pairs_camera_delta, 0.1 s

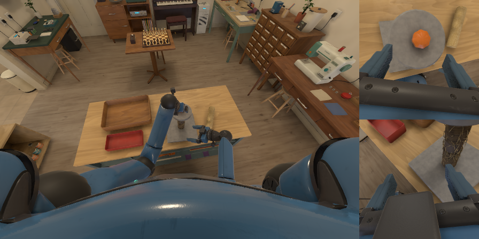R 83 94 816, -78 -1 63, 42 -76 50, 94. L -4 -62 764, 20 8 98, 98 9 -20, 94. Base. Camera 962, 0 -51 -86

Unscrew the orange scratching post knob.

R: position x=-3 y=-10 z=-1 rotation rx=-7.5 ry=-4.2 rz=+10.6 | L: position x=+0 y=+0 z=+0
